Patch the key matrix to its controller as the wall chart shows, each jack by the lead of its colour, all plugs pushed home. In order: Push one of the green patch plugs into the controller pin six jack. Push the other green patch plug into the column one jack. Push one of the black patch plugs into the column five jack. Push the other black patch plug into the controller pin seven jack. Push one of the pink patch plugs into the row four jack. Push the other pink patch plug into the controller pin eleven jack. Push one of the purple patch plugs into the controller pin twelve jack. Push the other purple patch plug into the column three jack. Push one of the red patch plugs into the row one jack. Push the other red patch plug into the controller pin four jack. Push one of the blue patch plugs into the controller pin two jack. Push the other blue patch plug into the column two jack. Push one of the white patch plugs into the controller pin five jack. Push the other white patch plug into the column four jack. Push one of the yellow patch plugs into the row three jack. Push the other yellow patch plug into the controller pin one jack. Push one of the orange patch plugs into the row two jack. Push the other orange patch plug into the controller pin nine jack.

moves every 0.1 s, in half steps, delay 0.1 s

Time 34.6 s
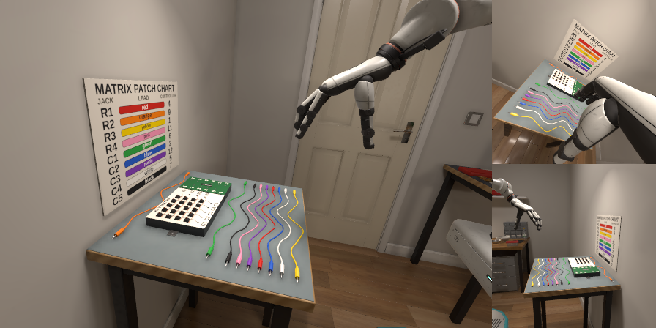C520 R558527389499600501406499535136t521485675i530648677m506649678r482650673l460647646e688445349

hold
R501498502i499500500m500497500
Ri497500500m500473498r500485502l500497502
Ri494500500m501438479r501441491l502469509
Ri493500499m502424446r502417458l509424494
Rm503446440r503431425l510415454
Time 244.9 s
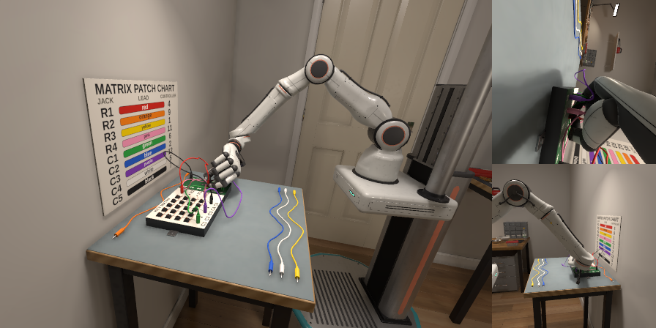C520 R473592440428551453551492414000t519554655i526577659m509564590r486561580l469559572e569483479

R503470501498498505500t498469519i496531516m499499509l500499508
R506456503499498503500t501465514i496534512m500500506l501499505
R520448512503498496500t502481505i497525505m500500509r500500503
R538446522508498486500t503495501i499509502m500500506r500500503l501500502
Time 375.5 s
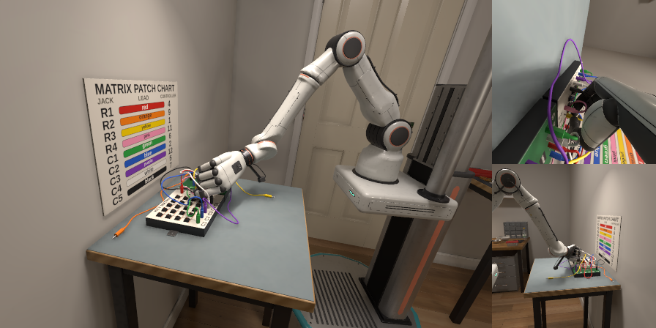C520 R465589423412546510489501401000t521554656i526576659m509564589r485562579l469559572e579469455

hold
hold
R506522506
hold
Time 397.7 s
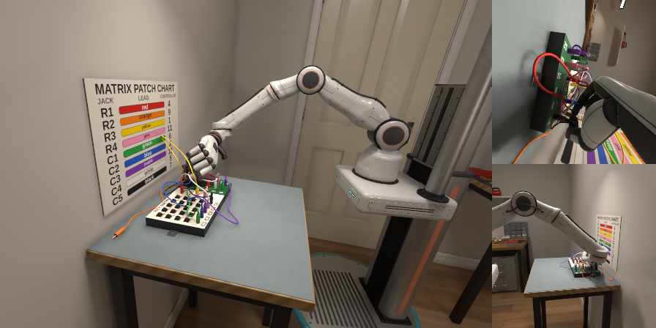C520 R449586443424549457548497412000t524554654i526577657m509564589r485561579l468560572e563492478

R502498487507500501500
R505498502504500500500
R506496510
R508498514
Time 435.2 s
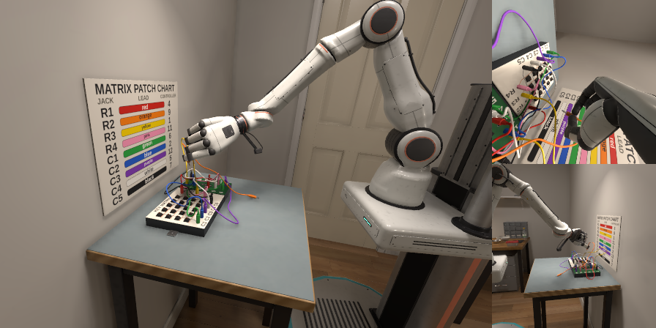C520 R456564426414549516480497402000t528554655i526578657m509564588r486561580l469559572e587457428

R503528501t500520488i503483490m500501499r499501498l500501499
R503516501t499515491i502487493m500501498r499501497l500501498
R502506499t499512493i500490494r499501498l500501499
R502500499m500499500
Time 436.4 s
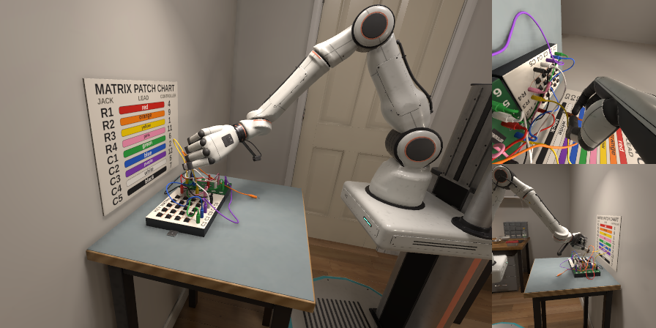C520 R457567426414549516480497402000t525554655i526578657m509564588r485562579l468559571e584458428

hold
R502512499
R502526499502500499500
R502546499503498498500
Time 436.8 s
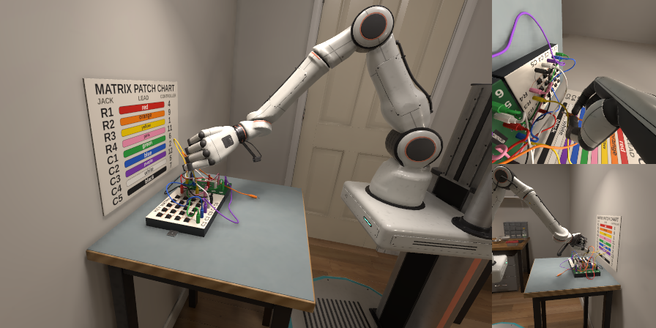C520 R456572426414549516480498402000t525554655i526578657m509564588r485562579l468559571e583460429

R502558499503500498500
R502560499503500498500t502513493i503487492m500500501l501500501
R503550498
R504534500502500499500i503487493
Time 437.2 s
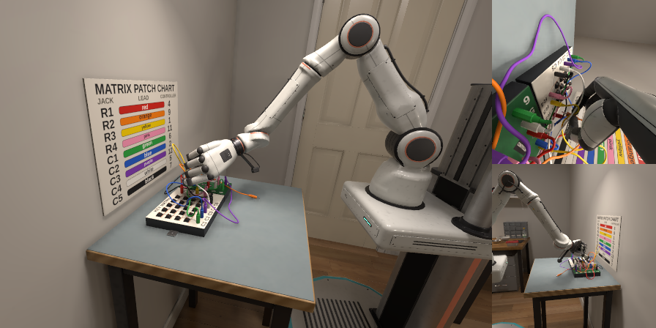C520 R456583425415550517481500402000t525554655i527578657m509564588r485562579l468559572e575465430

R504518500t501512494
Ri501488493
R502500499
hold
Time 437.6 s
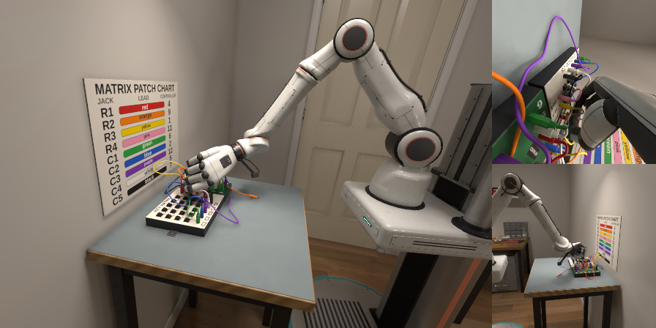C520 R456586425415550517481500402000t524554655i526578657m509564589r485562579l468559572e574466431

hold
hold
R500500500498500497500
R496502500495500496500
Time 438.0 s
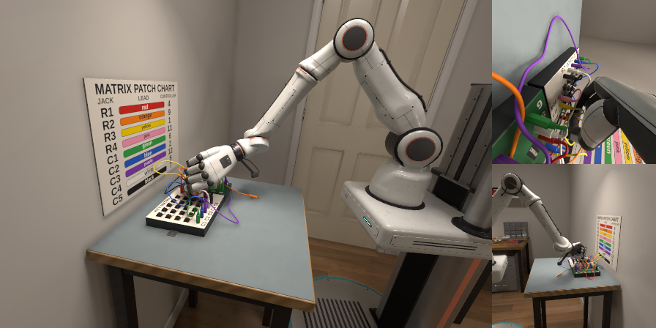C520 R456586425416551517481500402000t524554655i526578657m509564589r485562579l468559572e574467431

R493504499496500497500
R490502499499500498500
R492500498499500498500
hold
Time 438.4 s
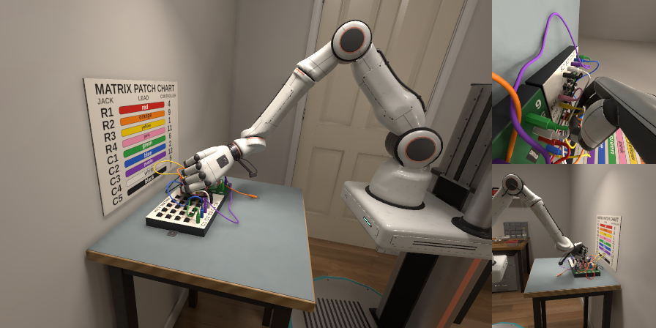C520 R454587425417554516481498402000t524554655i526578657m509564589r485562579l468559572e573468431

R504504500t502514493i503487493
R507504501t502516491i503484491
R511504503t503518490i504482489
R514504504t504521488i505480487
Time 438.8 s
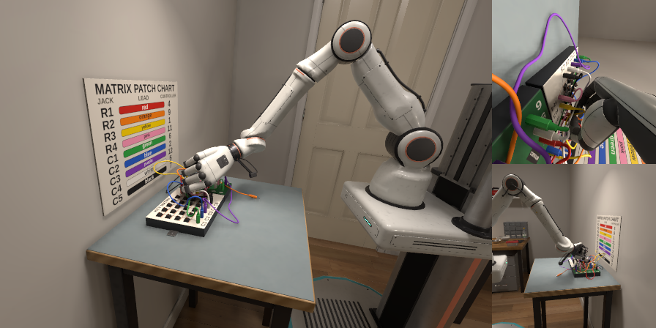C520 R455587425417553515481498402000t524554655i526578657m509564589r485562579l468559572e573468431

R516504505t504523487i505478486
R516504505t504525485i505476484
R515504503498500501500
R511502499497500502500
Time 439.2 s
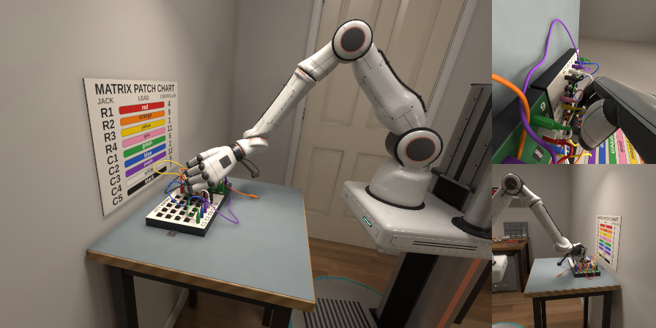C520 R457587426417553515481498402000t524555655i526579658m509564589r485562579l468559572e573467431

R508506498i505475483
R508510498
hold
hold
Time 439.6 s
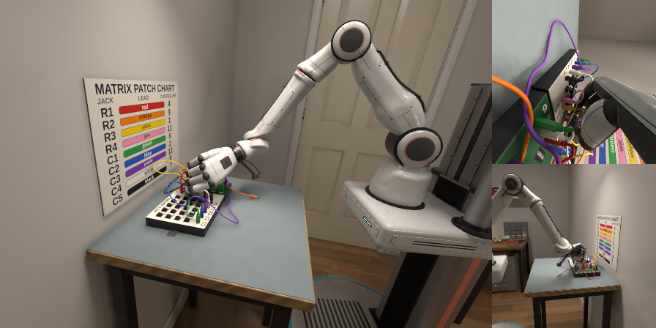C520 R458588425416553515480497402000t523555655i526579658m509564589r485562579l468559572e573468432

hold
R508508498
hold
R509510500
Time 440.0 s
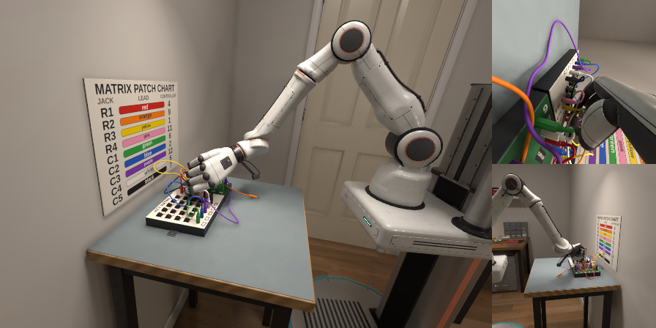C520 R458588425416553515481497402000t523555655i526579658m509564589r485562579l468559572e573468432

R509510500
R509510500
hold
hold
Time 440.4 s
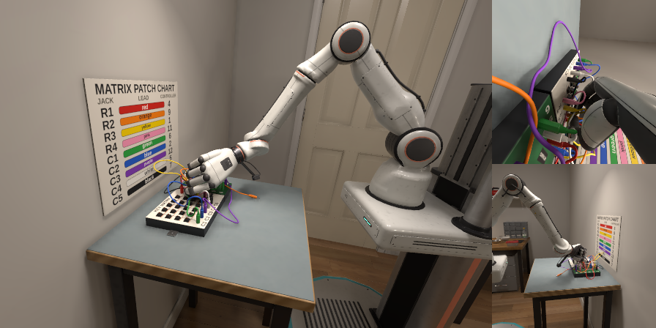C520 R458589425416553515481497402000t523555655i526579658m509564589r485562579l468559572e573468432

R506502499
R504498500
R504496500501500502500
hold
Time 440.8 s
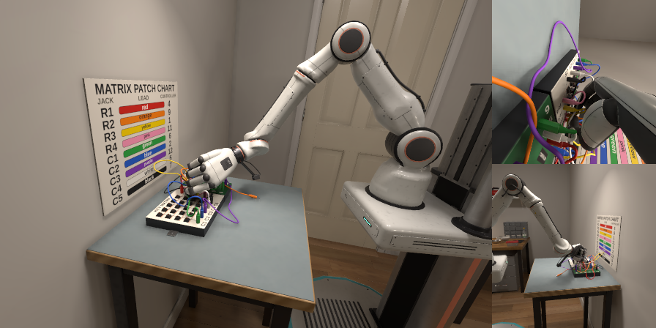C520 R458589425416553515480497402000t523555655i526579658m509564589r485562579l468559572e573468432

hold
R504498495
R502498492
hold
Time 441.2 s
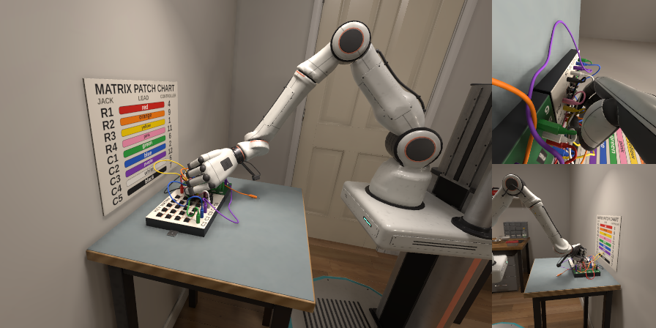C520 R458589425416553515480497402000t522555655i526578658m509564589r485562579l468559572e573468431

hold
R504498500
R505498504
R507498508
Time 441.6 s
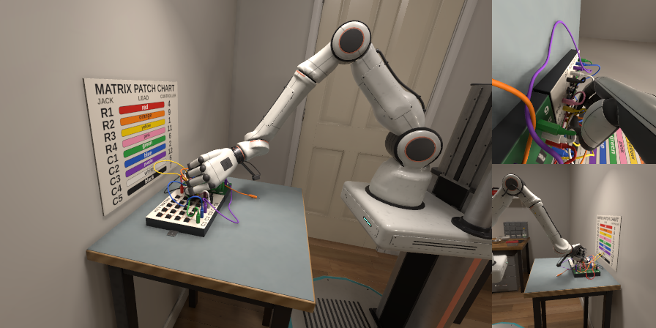C520 R458589425416552515480497402000t523555655i526578658m509564589r485562579l468559572e573468432

R508498510
hold
hold
hold
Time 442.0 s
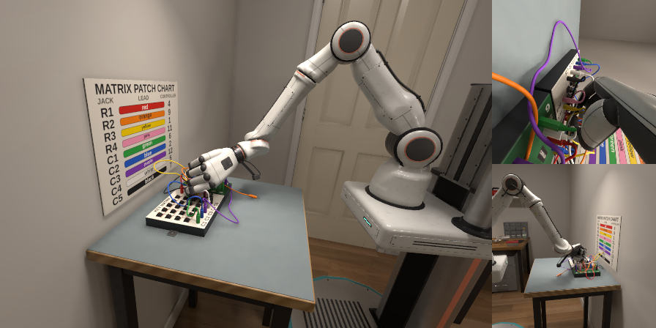C520 R458589426416552515480497402000t524555655i526579658m509564589r485562579l468559572e573468432

R505502502
R506506499
R507512496499500498500
R508518498
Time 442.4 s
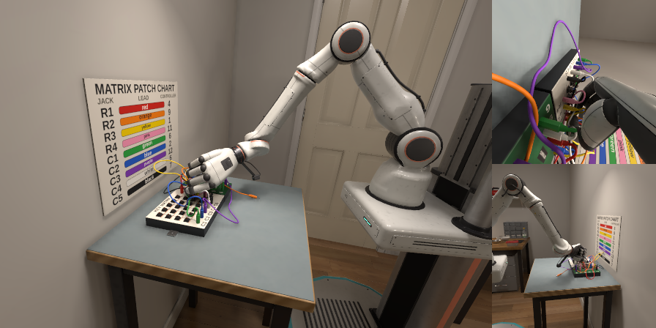C520 R458589425416552515480496402000t523555655i526579658m509564589r485562579l468559572e572468432

R511522499500500496500
R511528499
R511530499
R512532500
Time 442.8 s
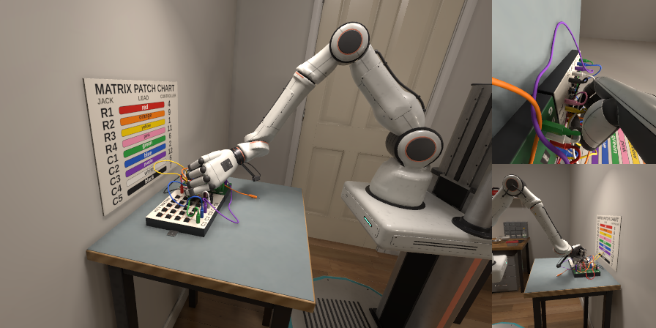C520 R458591425417553515480496402000t520556654i526579658m509564588r485562579l468559572e572469432

hold
hold
hold
R507514501t508521491i504478488m500499502r500499501l501499501
